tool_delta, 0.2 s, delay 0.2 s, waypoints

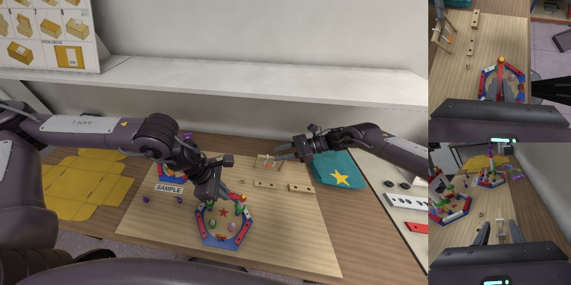R 276 485 390, -83 54 13, 16 0 99, 42. L 35 441 192, 52 85 -8, -15 0 -99, 11. Base. Camera 620, 0 73 69, 100 0 0

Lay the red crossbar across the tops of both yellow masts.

R500500500501499499500 L497500504499499501490 B500500500
